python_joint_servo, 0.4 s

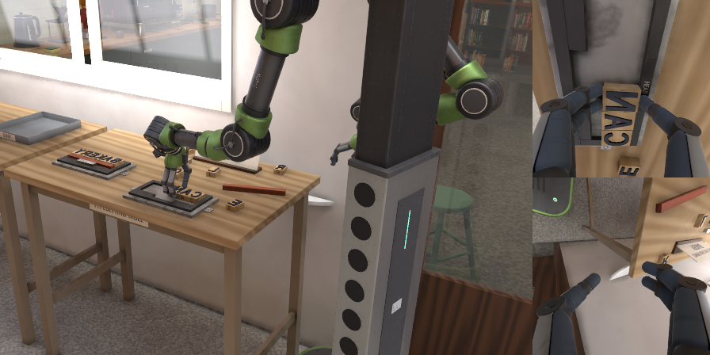R joints -8 -54 135 -13 -85 -11, 205 -235 106, 57 3 -82, 75 40 53, 57, tips 0 -38 145, 12 37 147, -12 36 147. L joints 6 11 76 43 -80 94, 555 185 36, 3 -5 -100, 26 -96 6, 46, tips 0 32 145, 12 -31 146, -12 -31 147. Torso joints 790. Base. Camera -823 1197 795, 64 -66 -39, -71 -70 3
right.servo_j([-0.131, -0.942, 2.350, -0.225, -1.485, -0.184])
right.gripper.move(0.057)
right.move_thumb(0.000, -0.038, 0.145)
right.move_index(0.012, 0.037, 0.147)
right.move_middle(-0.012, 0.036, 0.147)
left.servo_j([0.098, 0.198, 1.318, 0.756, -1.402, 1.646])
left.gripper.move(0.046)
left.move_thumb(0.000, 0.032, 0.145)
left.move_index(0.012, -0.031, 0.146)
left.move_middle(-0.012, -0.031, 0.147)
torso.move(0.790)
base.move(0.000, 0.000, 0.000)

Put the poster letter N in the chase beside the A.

right.move_index(0.012, 0.037, 0.146)
left.servo_j([0.097, 0.196, 1.318, 0.756, -1.400, 1.645])
left.gripper.move(0.056)
left.move_thumb(0.000, 0.036, 0.145)
left.move_index(0.012, -0.036, 0.147)
left.move_middle(-0.012, -0.036, 0.147)
